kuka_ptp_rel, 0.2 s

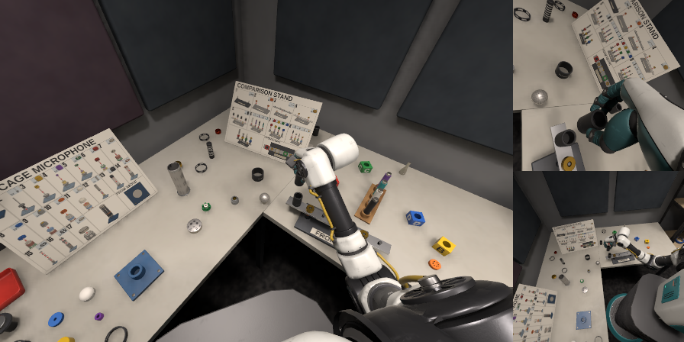R joints 9 21 121 16 -92 14, 456 -309 203, 0 0 -100, 100 -7 0, 23, tips 15 27 124, 24 65 125, 6 65 125, -10 43 56, -22 42 51. Torso joints 435. Base. Head -18 48. Camera 66 -30 736, 63 -20 -75, -31 -95 0

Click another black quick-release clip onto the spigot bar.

PTP_REL {A1 0.05, A2 0.05, A3 -0.16, A4 0.07, A5 0.08, A6 -0.01}
GRIP(7.6)
SET_base({forward -16.3, left 9.1, turn_left -5.78})
